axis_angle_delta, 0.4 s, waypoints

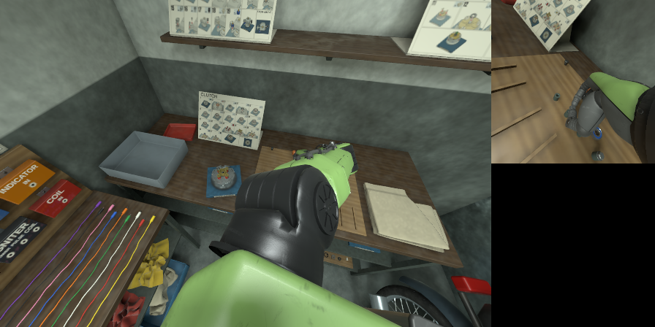R 46 -712 42, 10 9 -99, 66 -75 0, 2, tips 18 34 107, 19 56 109, 7 44 64, -10 42 56. Base. Head -66 52. Camera 80 -68 790, 25 -56 -79, -91 -41 0

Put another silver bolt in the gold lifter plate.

position: 0.0 -0.1 0.0; rotation: 0.69 -0.68 0.24 0.1; gripper: 0.1; thumb: 0.0 0.3 -0.2; index: 0.1 -0.6 -0.4; middle: 0.0 0.0 0.0; ring: 0.0 0.0 0.0
base: 0.0 0.0 0.0
